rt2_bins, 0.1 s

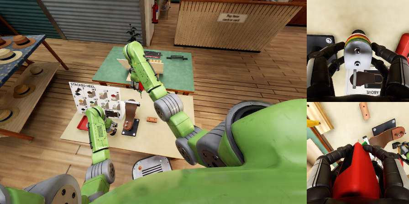R 572 -62 331, 0 0 -100, -68 73 0, 20, tips 19 -18 146, 18 18 145, -18 17 145, -18 -18 145. L 451 228 79, 0 0 -100, 42 91 0, 51, tips 19 33 146, 18 -33 146, -18 -34 146, -18 33 146. Base. Camera 102 -19 861, 52 -16 -84, -28 -96 0

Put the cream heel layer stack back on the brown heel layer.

0 128 128 128 128 128 128 245 128 128 128 128 128 128 128 128 128 128 128 128 127 124 140 128 128 128 182 128 128 128 128 128 128 128 128 128 128 128 128 128 128 128
